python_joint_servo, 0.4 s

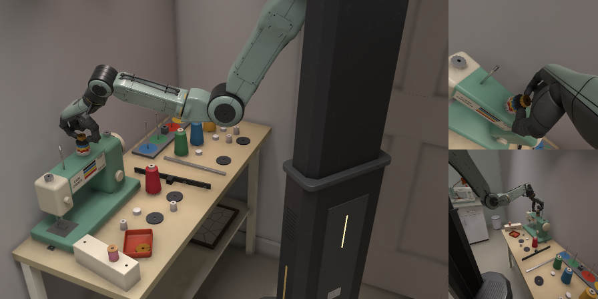R joints -55 20 85 -20 -73 16, 484 482 273, 10 -14 -99, 80 60 0, 19, tips 22 30 129, 23 83 130, 8 53 84, -14 48 77. Torso joints 841. Base. Camera -918 764 1102, 74 -41 -54, -48 -88 0
arm.servo_j([-0.965, 0.357, 1.488, -0.343, -1.275, 0.274])
arm.gripper.move(0.019)
arm.move_thumb(0.022, 0.030, 0.129)
arm.move_index(0.023, 0.083, 0.130)
arm.move_middle(0.008, 0.053, 0.084)
arm.move_ring(-0.014, 0.048, 0.077)
torso.move(0.841)
base.move(0.000, 0.000, 0.000)

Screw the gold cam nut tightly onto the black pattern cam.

arm.servo_j([-0.955, 0.321, 1.544, -0.346, -1.293, 0.258])
arm.gripper.move(0.018)
arm.move_index(0.023, 0.081, 0.130)
arm.move_middle(0.008, 0.053, 0.089)
arm.move_ring(-0.014, 0.048, 0.080)
base.move(0.000, 0.000, -0.001)
